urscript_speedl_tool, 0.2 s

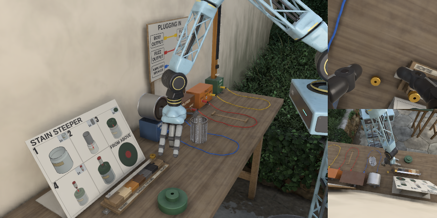R 30 602 1021, 0 100 0, -25 0 -97, 56, tips 0 -45 176, 30 125 157, 0 34 178, -30 125 157. Camera 690, -1 40 92, 100 3 0

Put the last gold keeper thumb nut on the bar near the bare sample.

speedl(in_tool([-0.036, -0.006, 0.010, 0.00, 0.00, -1.01]), a=5)
rq_move(176)
set_thumb([0.000, -0.010, 0.000])
set_index([0.000, 0.000, 0.000])
set_middle([0.000, -0.026, -0.005])
set_ring([0.000, 0.000, 0.000])
